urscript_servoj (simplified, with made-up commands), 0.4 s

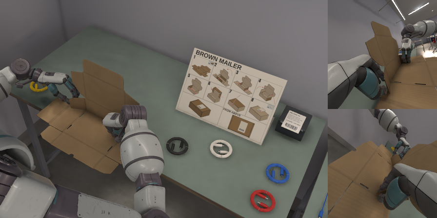R joints 52 41 -46 106 68 -63 -46, 638 -105 824, 21 -2 -98, 10 100 0, 0, tips 21 42 151, 29 58 153, 6 60 152. L joints 35 35 -15 93 97 -58 -49, 679 188 851, 6 -57 -82, -57 66 -50, 15, tips 21 -40 153, 29 -76 154, 6 -76 154. Torso joints 502. Base. Camera -149 -772 2053, 60 34 -72, 53 -85 3
right: servoj([0.9072, 0.7217, -0.7976, 1.8499, 1.1809, -1.1059, -0.8065])
right: rq_move(255)
right: set_thumb([0.021, 0.042, 0.151])
right: set_index([0.029, 0.058, 0.153])
right: set_middle([0.006, 0.060, 0.152])
left: servoj([0.6029, 0.6172, -0.2533, 1.6170, 1.6956, -1.0198, -0.8475])
left: rq_move(222)
left: set_thumb([0.021, -0.040, 0.153])
left: set_index([0.029, -0.076, 0.154])
left: set_middle([0.006, -0.076, 0.154])
set_torso([0.502])
set_base([0.000, 0.000, 0.0000])

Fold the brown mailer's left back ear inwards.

right: servoj([0.9069, 0.7185, -0.7983, 1.8381, 1.1905, -1.1075, -0.8110])
right: set_thumb([0.030, 0.073, 0.138])
right: set_index([0.028, 0.035, 0.140])
right: set_middle([0.006, 0.052, 0.148])
left: servoj([0.5143, 0.6225, -0.2877, 1.7687, 1.6261, -0.9326, -0.7611])
left: rq_move(223)
left: set_index([0.030, -0.076, 0.154])
set_base([0.000, 0.000, -0.0005])
